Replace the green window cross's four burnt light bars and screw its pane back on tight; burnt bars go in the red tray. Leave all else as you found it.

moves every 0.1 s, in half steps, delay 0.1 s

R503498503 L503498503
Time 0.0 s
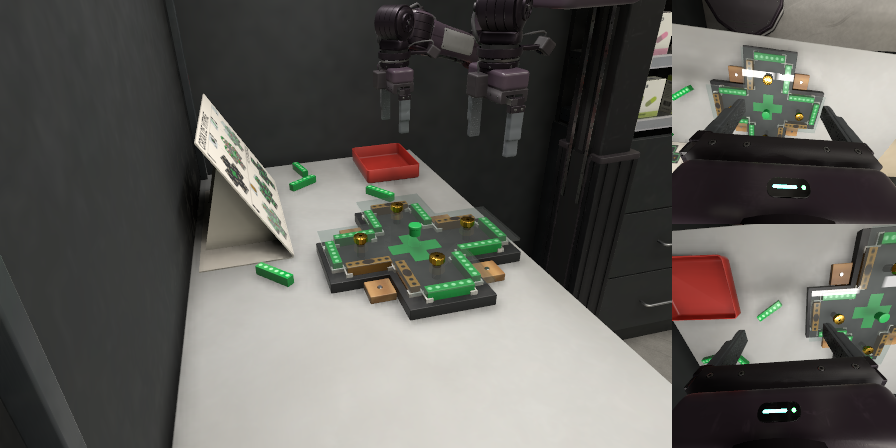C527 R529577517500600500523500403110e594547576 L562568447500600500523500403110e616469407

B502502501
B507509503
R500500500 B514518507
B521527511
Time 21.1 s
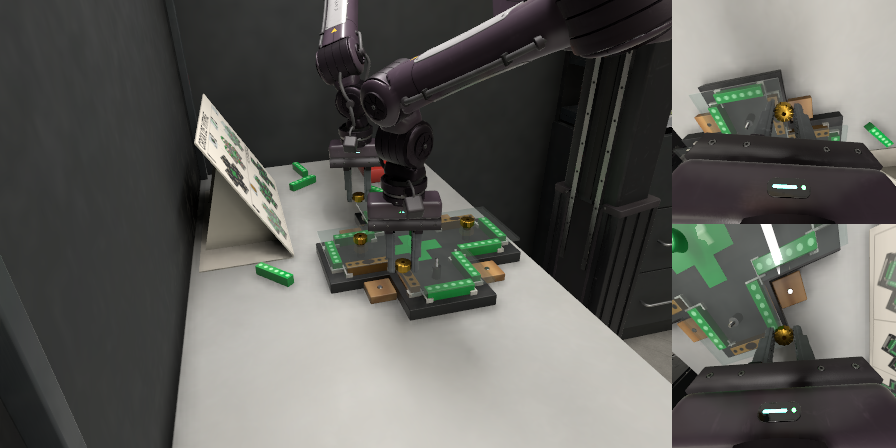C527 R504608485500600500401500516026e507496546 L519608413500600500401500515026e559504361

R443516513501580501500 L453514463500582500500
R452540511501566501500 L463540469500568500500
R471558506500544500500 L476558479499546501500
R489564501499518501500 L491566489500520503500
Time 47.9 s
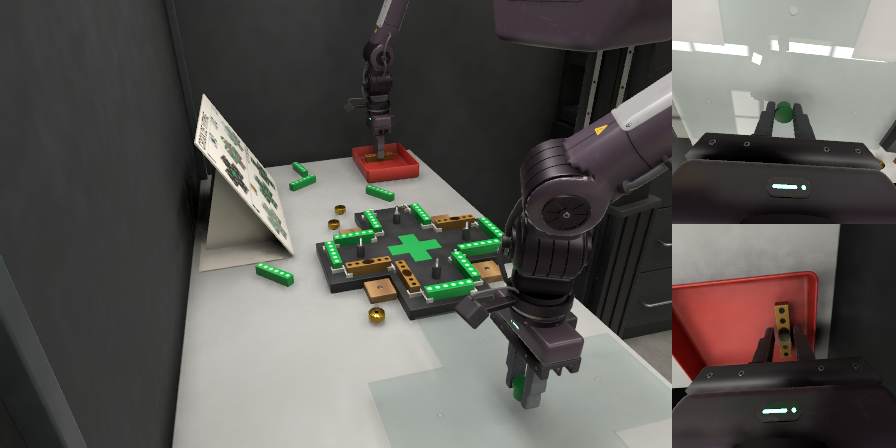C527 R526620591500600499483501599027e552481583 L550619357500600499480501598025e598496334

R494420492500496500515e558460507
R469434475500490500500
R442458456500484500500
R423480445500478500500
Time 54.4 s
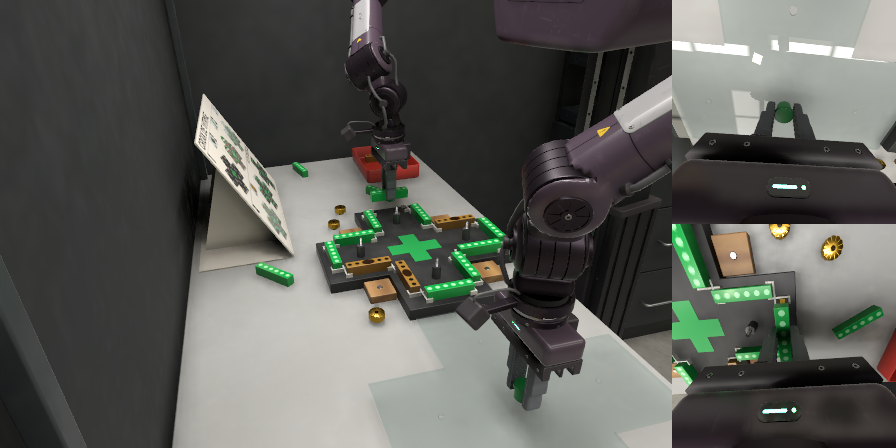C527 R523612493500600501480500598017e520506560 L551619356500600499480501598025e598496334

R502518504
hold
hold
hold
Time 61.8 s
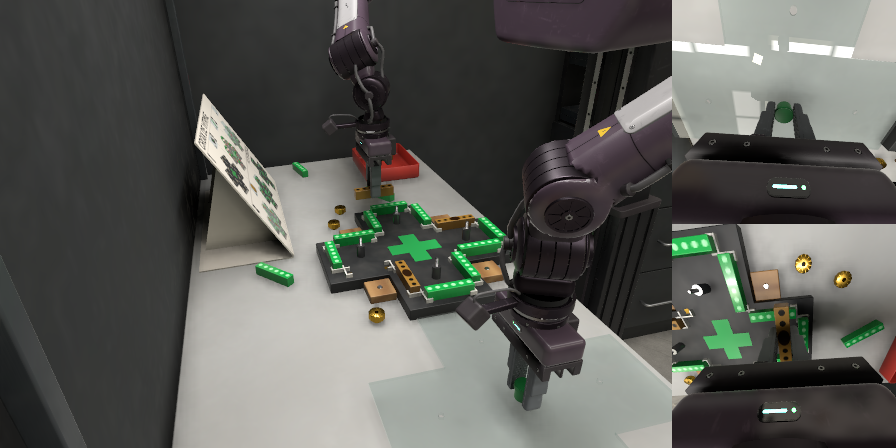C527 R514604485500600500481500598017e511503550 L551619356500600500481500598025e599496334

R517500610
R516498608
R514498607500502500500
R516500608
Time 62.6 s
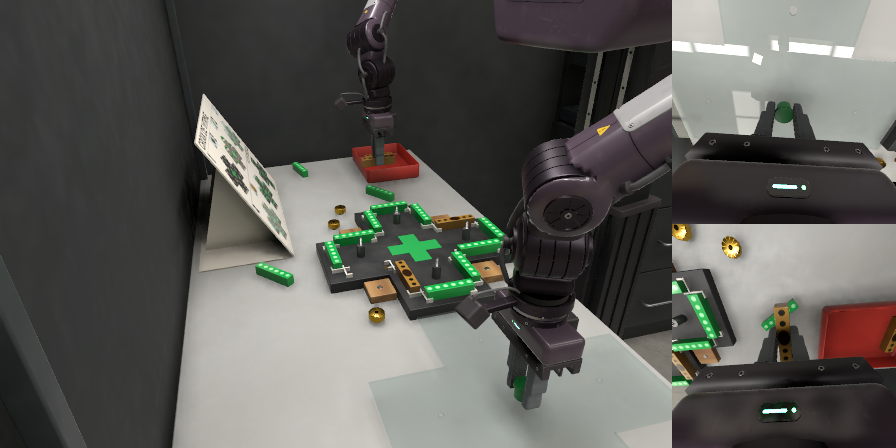C527 R521604532500600500482500598017e545484580 L551619356500600500481500598025e598496334

R517500607e565466515
R516500605e556468510
R517498607
R514498607
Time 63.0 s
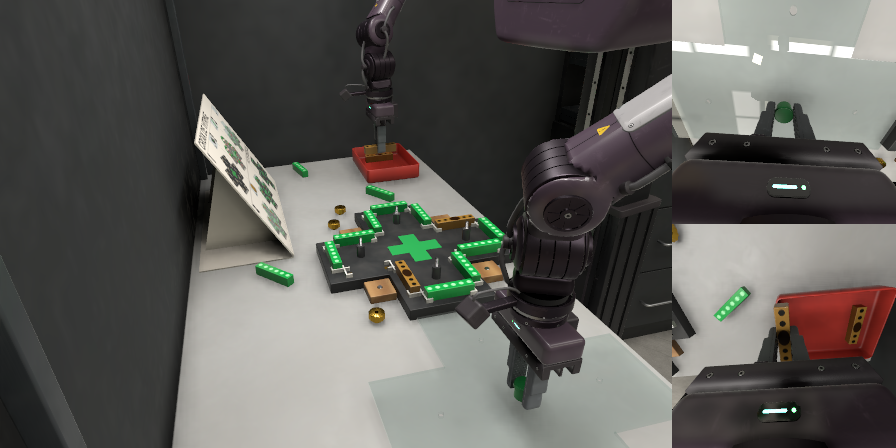C527 R524604556500600500483500599017e559476584 L551619356500600500481500598025e598496334

R517502607
R514508601501502501500
R511534577e489512501
R508560548e465534501
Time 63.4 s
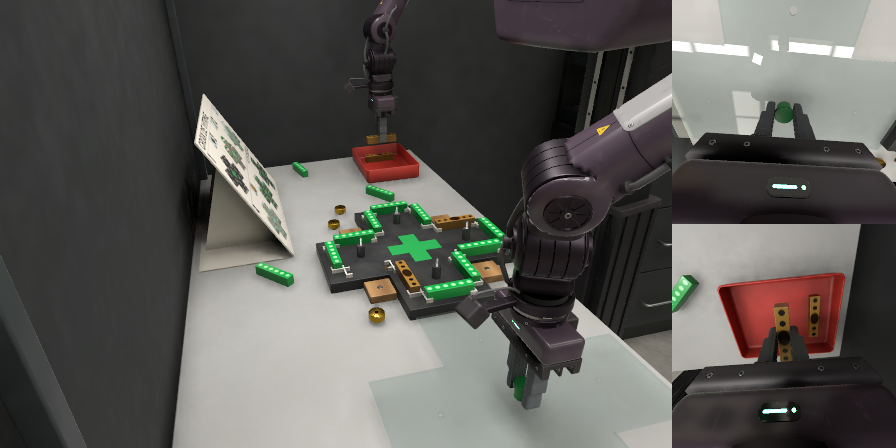C527 R527606579500600500484500599017e565470584 L551619356500600500481500598025e598496334

R503572521
R503568505
R503550500
R504530498500500500510
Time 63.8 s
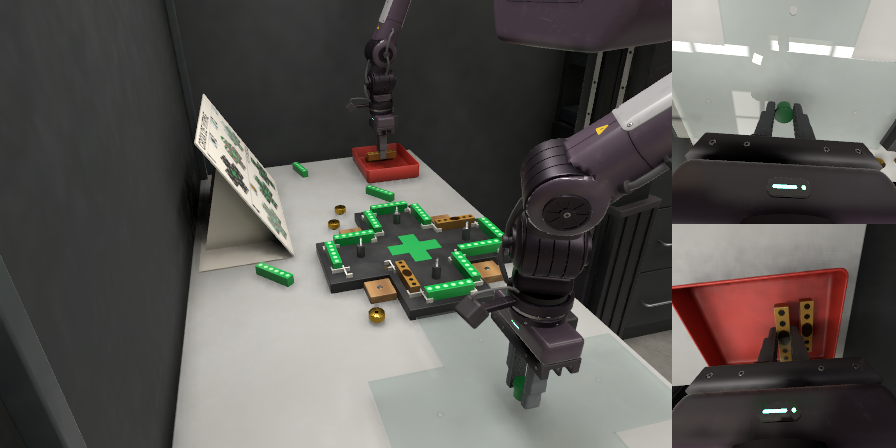C527 R528621583500600500484500599017e554479583 L550619357500600499481501598025e598496334

R504512498
hold
hold
hold
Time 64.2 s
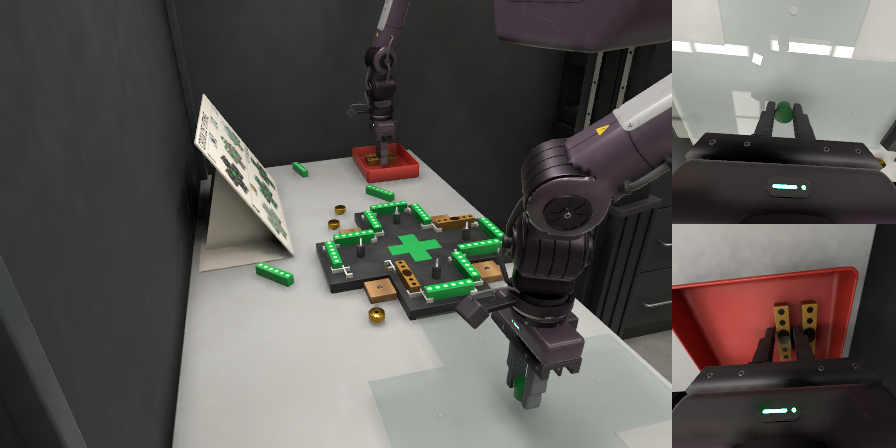C527 R528623583500600500484500599027e551482582 L551619356500600499481501598025e598496334

hold
hold
R503500500
R504500498
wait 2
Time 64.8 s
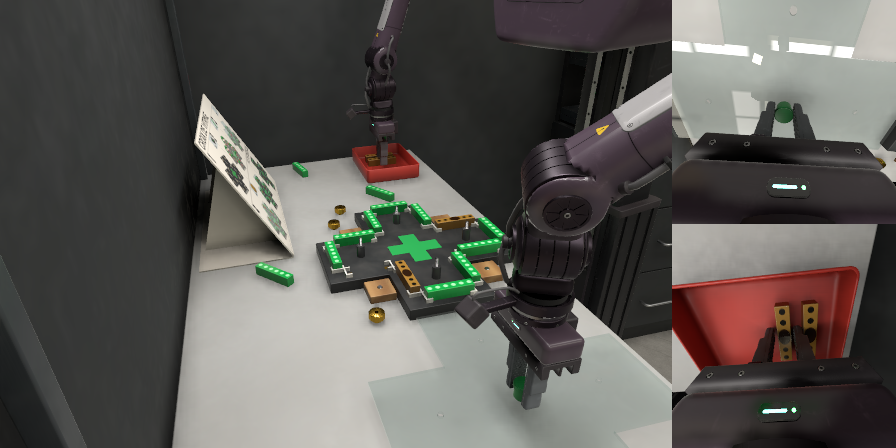C527 R528624582500600500484500599027e550482582 L551619356500600499481501598025e598496334

hold
R503474500
R503446500
R501426499
R499422489500496500507
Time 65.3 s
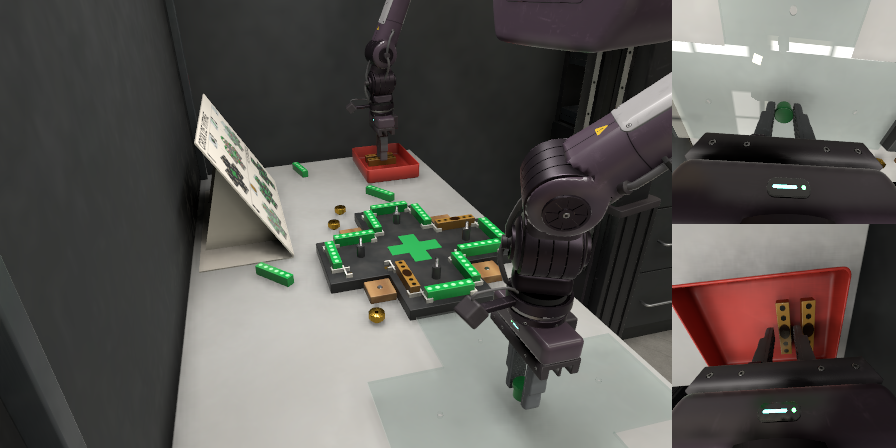C527 R528618582500600500484500599027e556478583 L550619357500600499481501598025e598496334

R489436461500482500500
R478458429500468500500
R471480410500460500500
R468494401499456499500
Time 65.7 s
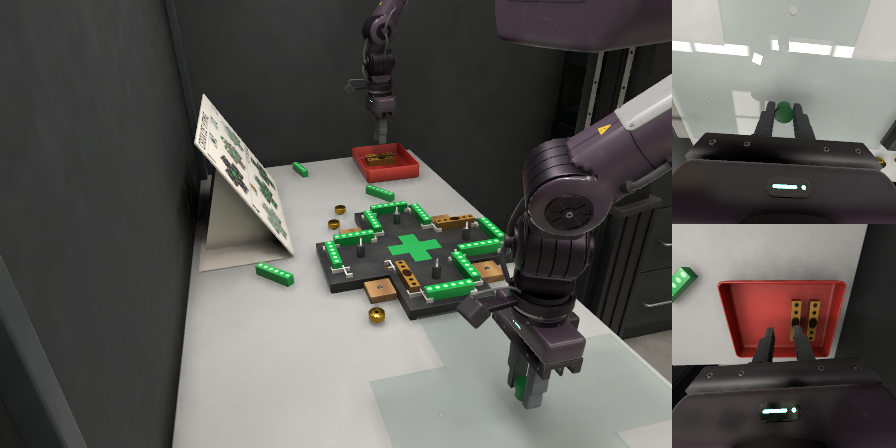C527 R525604574500600500471499596027e563471584 L551619356500600499481500598025e598496334

R469500397499454499500
R470500398500454500500
R470498401500456500500
R469498400499456501500
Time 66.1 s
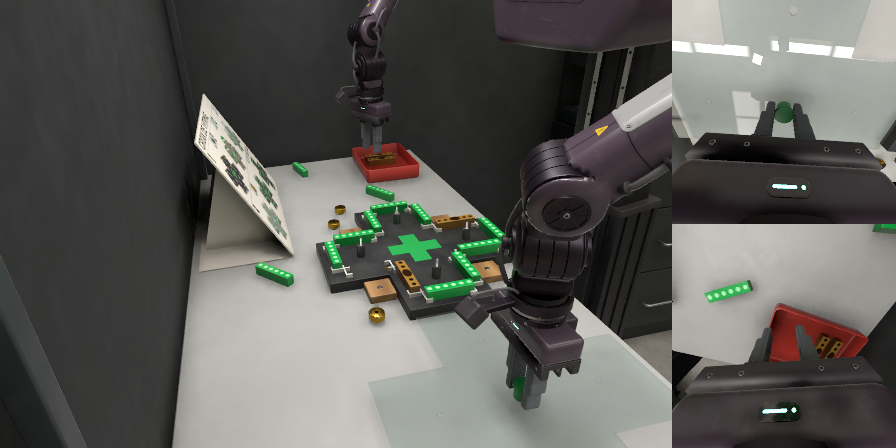C527 R518604552500600500440500580034e554476583 L550619356500600499481501598025e598496334

R470500398499456501500
R469500400500456500500
R466498400500454500500
R463498400500454500500
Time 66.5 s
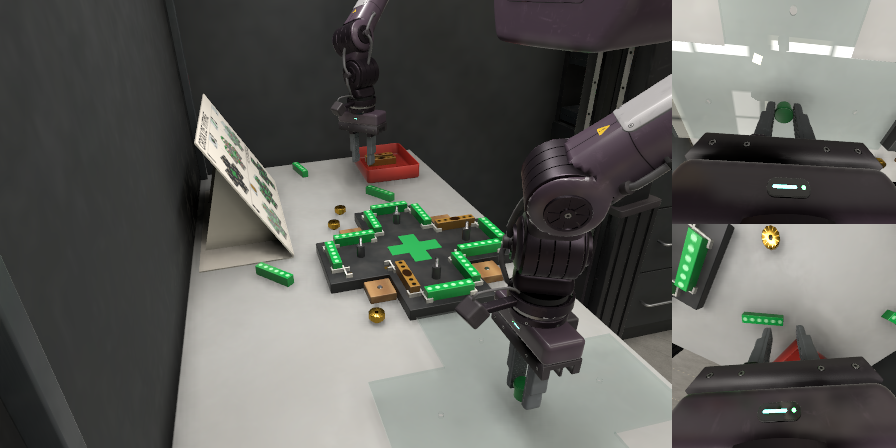C527 R510604530500600500417500556034e541486579 L551619356500600499481501598025e598496334

R462498402500456500500
R462498402500456500500e423540436
R461500403500454500500
R456498405500454500500
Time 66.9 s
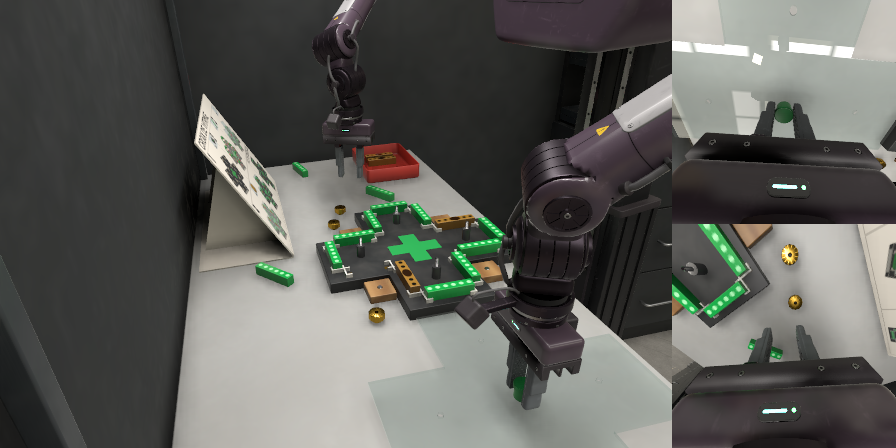C527 R501604508500600500403500524034e525496568 L550619356500600499481500598025e598496334

R458498406500456500500
R454498408500456500500
R454498408499456501500
R452498406499456501500
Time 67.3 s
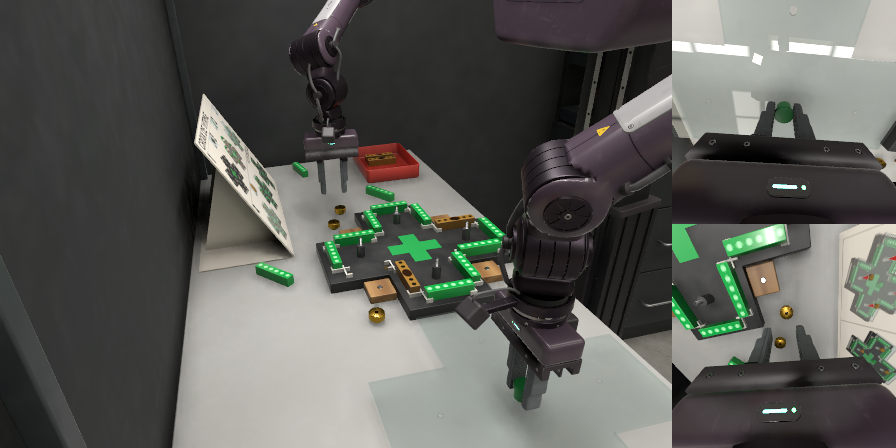C527 R491604487501600500401501489034e511503550 L551619356500600500481500598025e598496334

R452498406500454500500
R454498408500454500500
R452498409499456501500
R454498408499456501500
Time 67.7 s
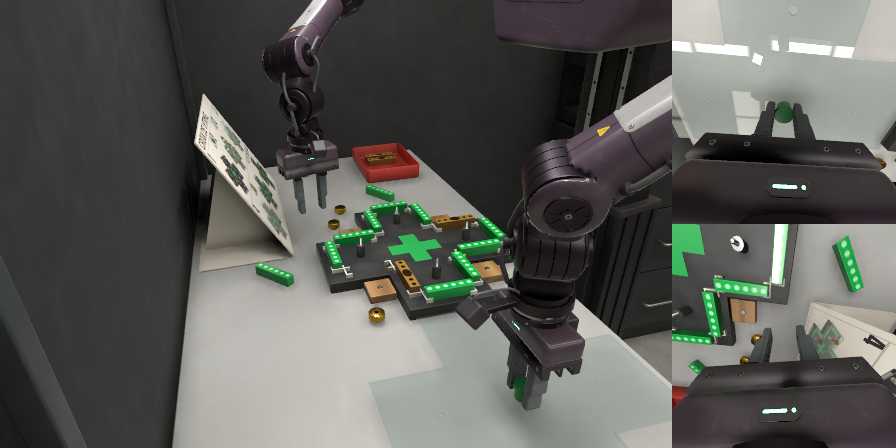C527 R480604466501600500410501456034e502505530 L551619356500600500481500598025e599496334

R454498408499456501500
R454502410499456501500
R463526427500464500500
R473548449500474500500e524512390
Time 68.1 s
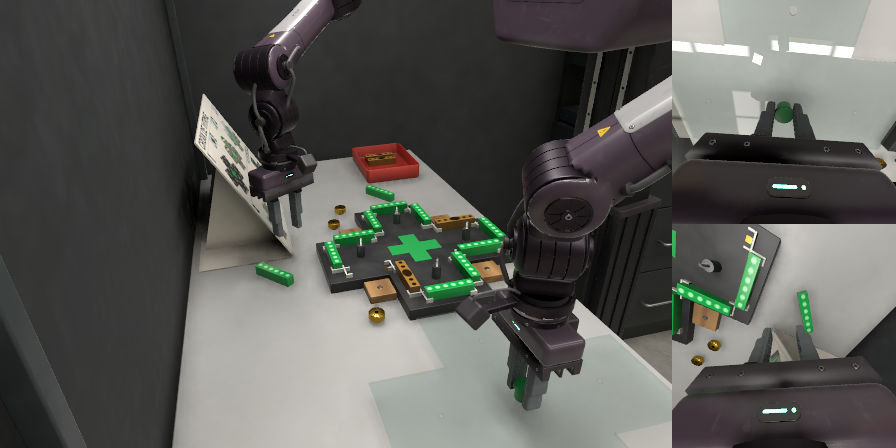C527 R469605445501600500430500428034e500505505 L551619356500600500481500598025e599496334

R486556477500486503500e525514421
R494548495e523520451
R502530507499500501500e514518475
hold
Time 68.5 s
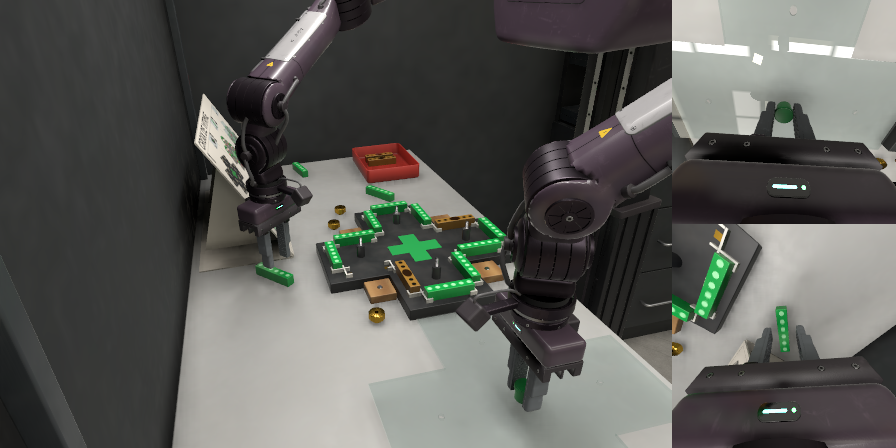C527 R465616437500600501440501420034e504508488 L551619356500600500481500598025e599496334

hold
hold
hold
hold
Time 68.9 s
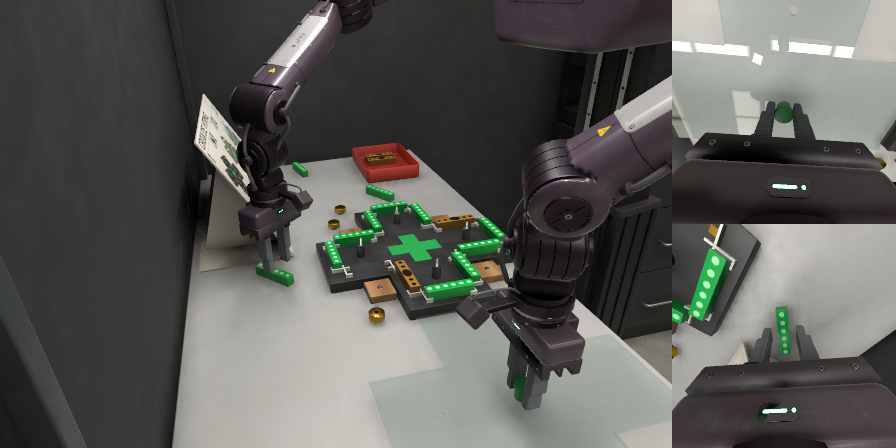C527 R465617437500600500440500420034e504508488 L551619356500600500481500598025e599496334

R506498505
R506498508
hold
hold
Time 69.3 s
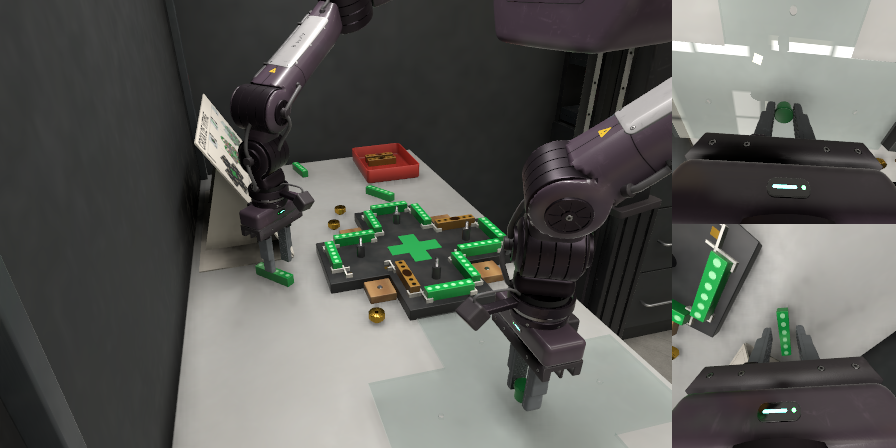C527 R465617438500600500440500420034e504508489 L551619356500600500481500598025e599496334

hold
R502512504
R503528505e517514469
R503534505e521516462
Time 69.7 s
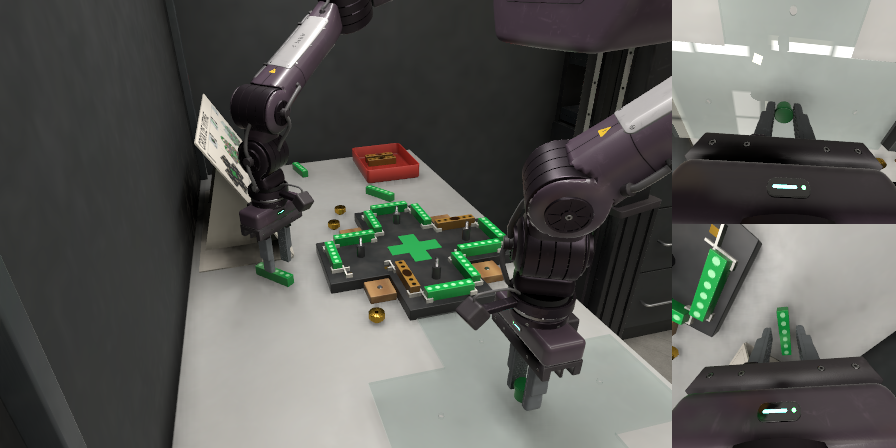C527 R465618438500600500440500420034e504509488 L551619356500600500481500598025e599496334

R500530503e522518463
R502518504e517514475
hold
R503496505
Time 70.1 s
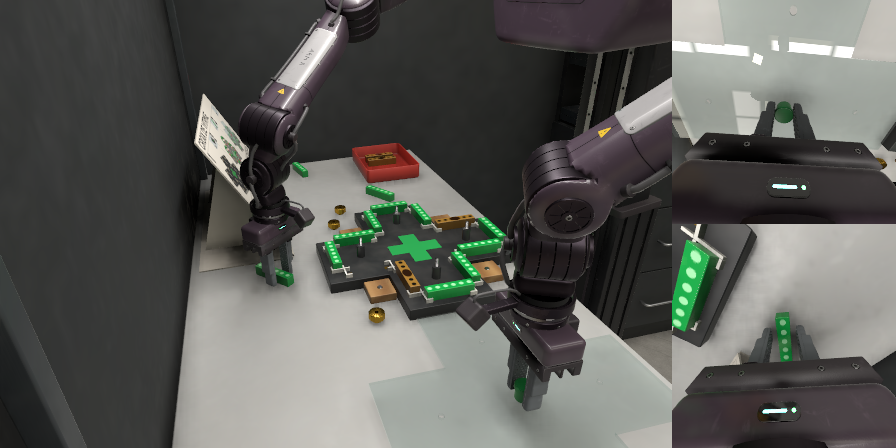C527 R465625438500600500440500420034e508512483 L551619356500600500481500598025e599496334

R503496505500500500475
hold
R504498504
hold
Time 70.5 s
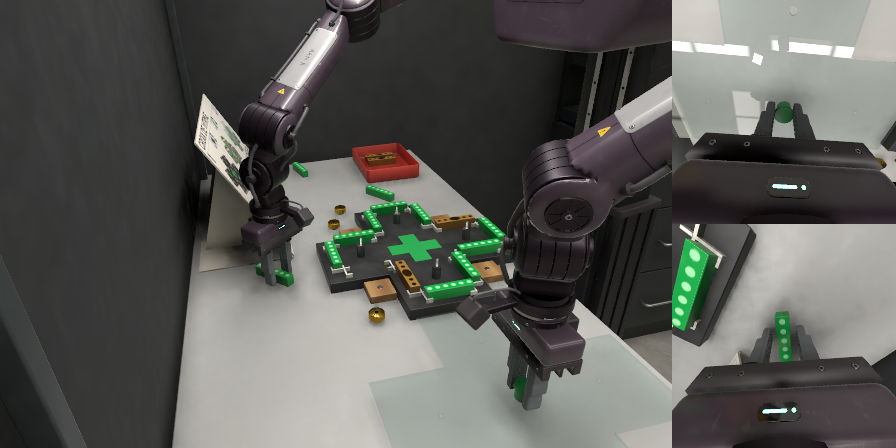C527 R465625438500600500440500420034e508512483 L551619356500600500481500598025e599496334

hold
hold
hold
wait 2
R503474505
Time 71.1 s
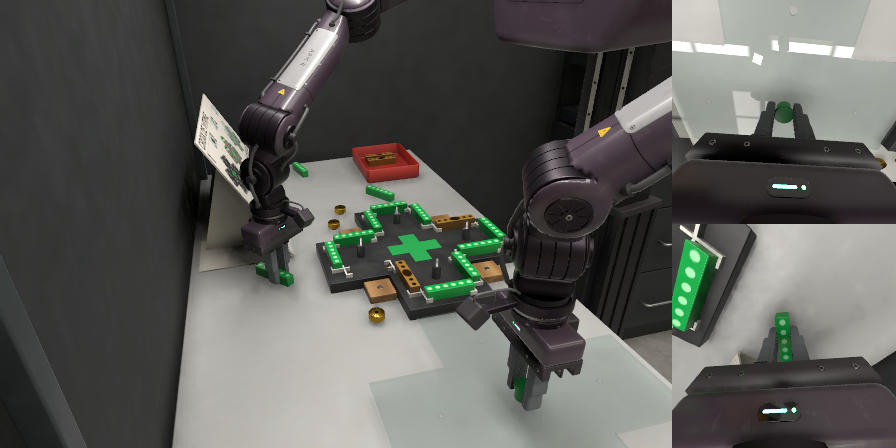C527 R465625438500600500440500420017e508512483 L551619356500600500481500598025e599496334

R503448505
R503426505
R510422504499508499500e473442524
R524430503500534500500e480454528
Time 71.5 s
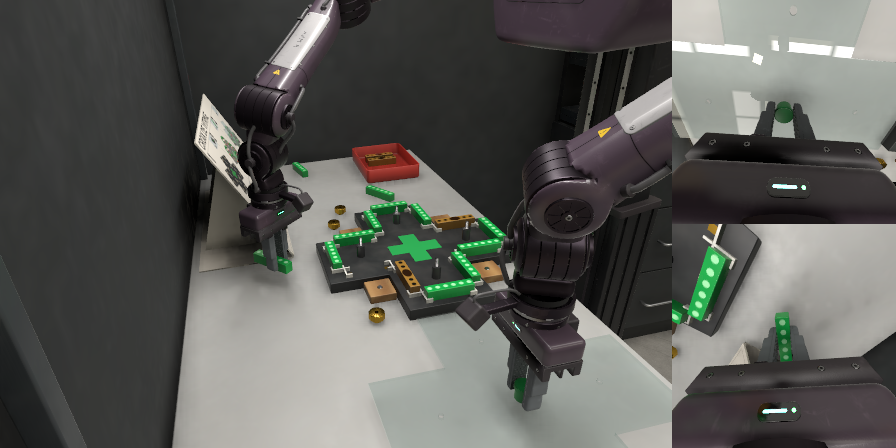C527 R465615438500600500440500420017e503504489 L551619356500600500481500598025e599496334

R541448499500562500500
R551470497500580500500
R555488498500590500500
R555498498500592500500
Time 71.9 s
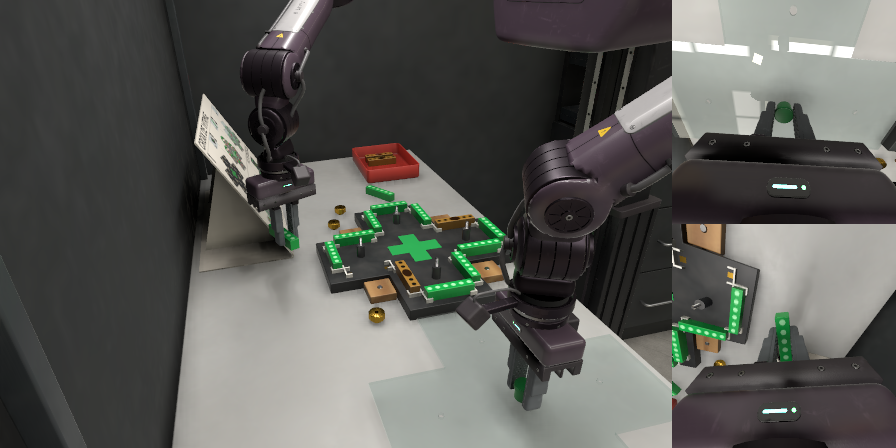C527 R472604437499600500413500451017e499498497 L551619356500600500481500598025e599496334

R555500498499592499500
R556498497499592499500
R556498497500592500500
R556498497500592500500
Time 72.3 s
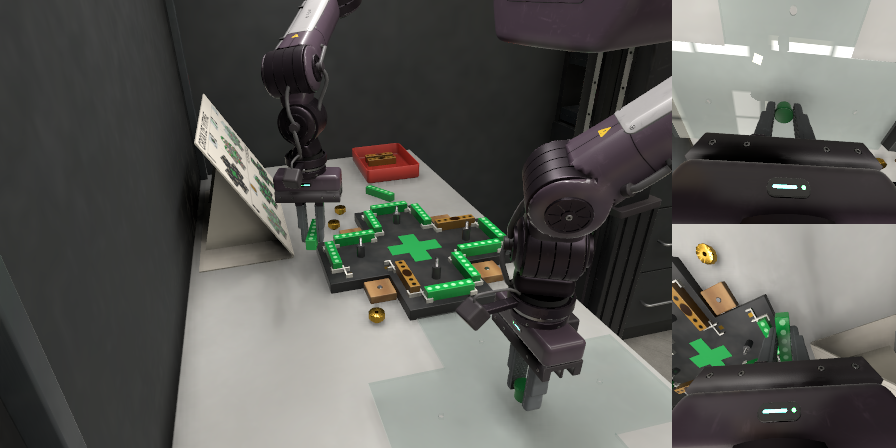C527 R484604436500600500402500519017e500504502 L551619356500600500481500598025e599496334

R556500497500592500500
R556500497500592500500e507518495
R554502497500590500500e504510493
R548520497500580500500e509522492
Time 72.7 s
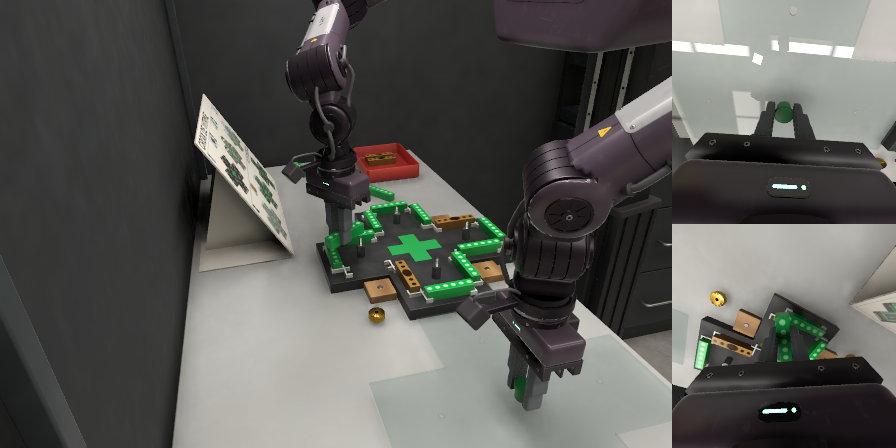C527 R496604435500600500437500578017e502510504 L551619356500600500481500598025e599496334

R541542499500564497500
R523548502500538500500
R507544504
R500530503
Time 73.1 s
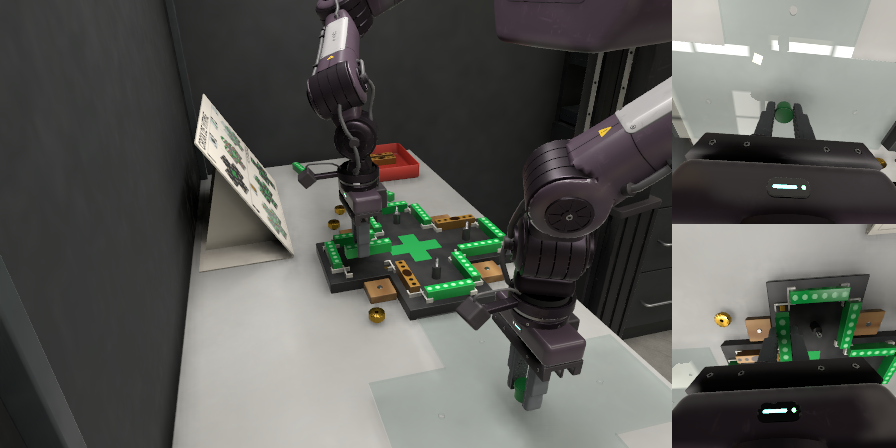C527 R504611434500600501480499598017e504516503 L551619356500600500481500598025e599496334

R501514501
hold
hold
R502498504
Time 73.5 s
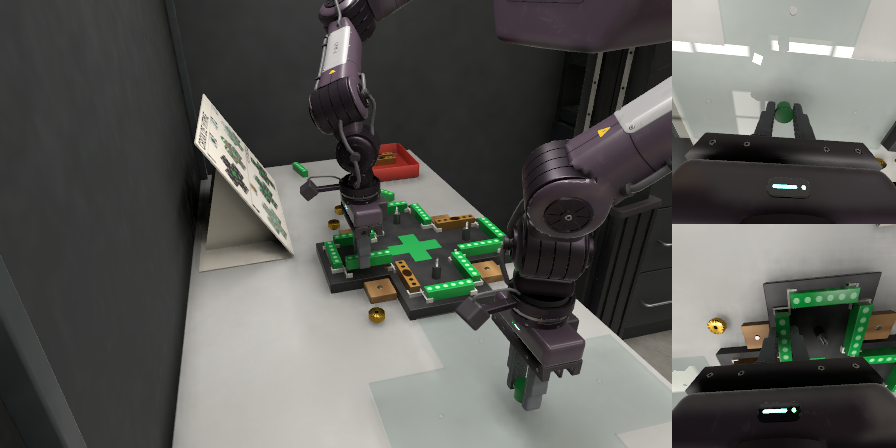C527 R504616433500600501480499598017e505518502 L551619356500600500481500598025e598496334

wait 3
R500498503
R499498501
hold
hold
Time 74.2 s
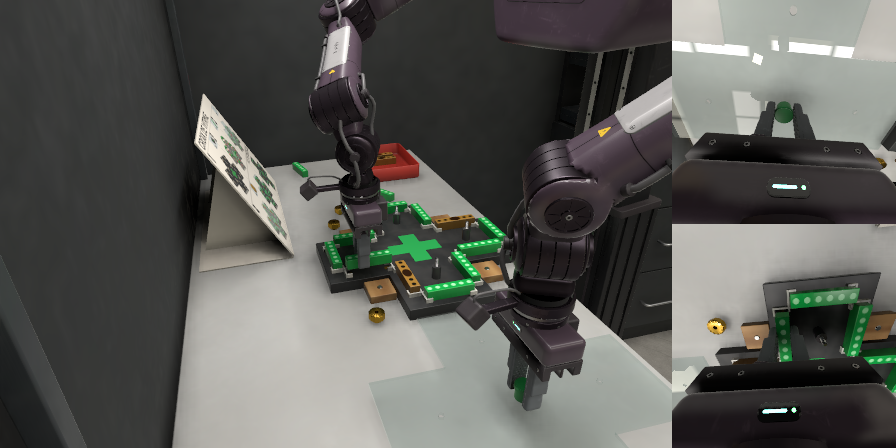C527 R504616433500600501480499598017e505518502 L551619356500600500481500598025e599496334

hold
R502506504
R502512504
R502516504
R500516503
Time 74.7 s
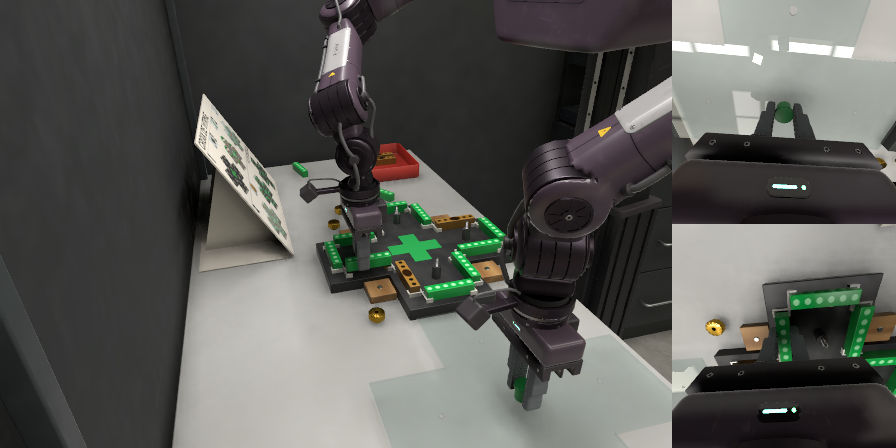C527 R504617434500600501480499598017e506518501 L551619356500600500481500598025e599496334

R502510504
R502502504
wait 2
R502502504500500500517
hold
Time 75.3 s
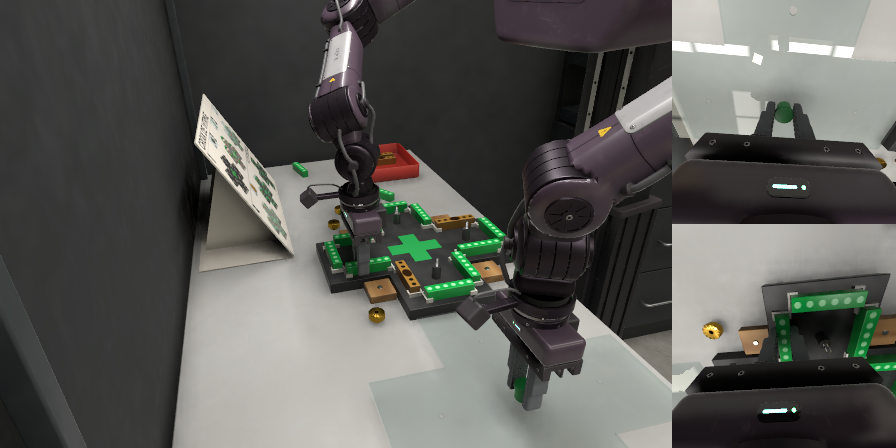C527 R504619433500600500480500598017e506519501 L551619356500600500481500598025e598496334

hold
hold
hold
hold
hold
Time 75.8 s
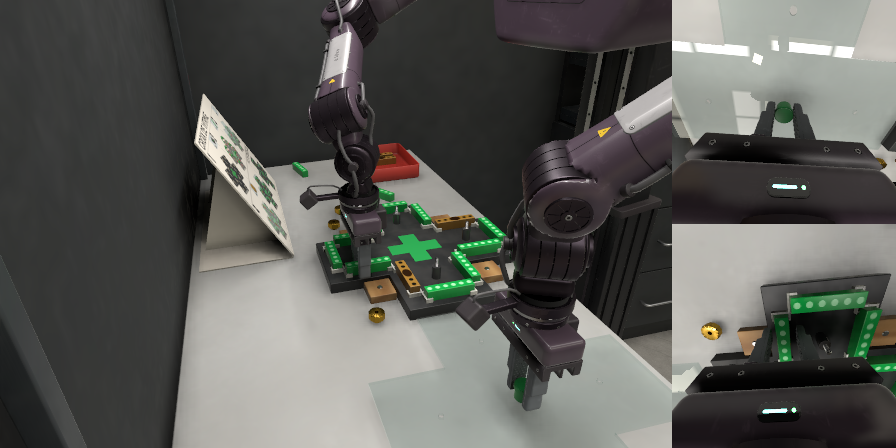C527 R504620434500600500480500598034e506519501 L551619356500600500481500598025e598496334

hold
R503484503
R501460501
R504440501500512500500
R514430496500530500500e489478503
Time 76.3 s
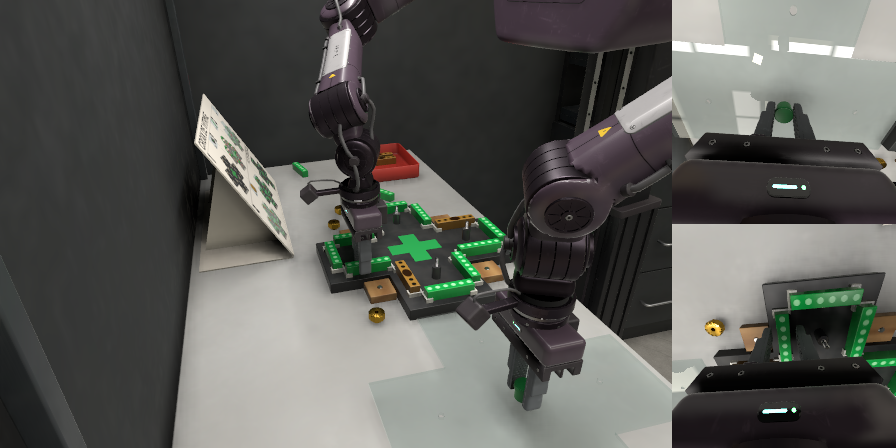C527 R504616433500600500480500598034e505518502 L551619356500600500481500598025e599496334

R525440490500554500500e487468488
R535464485500578500500e486458471
R543486482500590500500e492466464
R544494481500596500500e501482463
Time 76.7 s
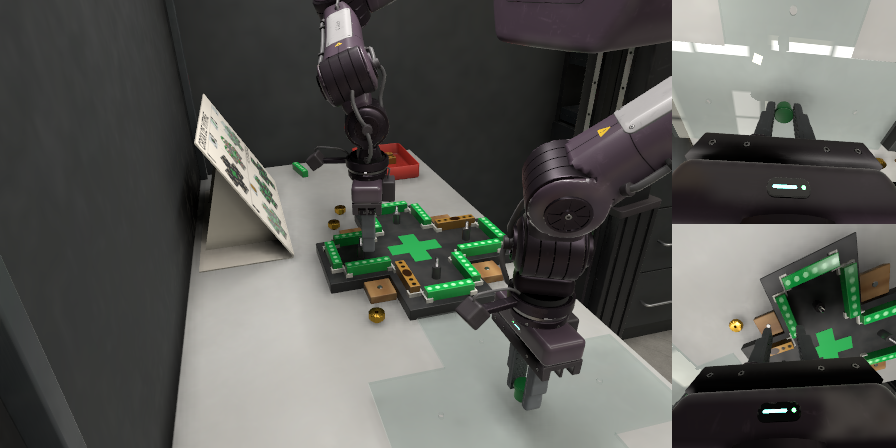C527 R509604431500600500519500598034e502511500 L551619356500600500481500598025e599496334

R543498482500596500500e507498466
R542502484500596500500e507500468
R540514485499592499500e511512472
R536530484499584499500e520532475
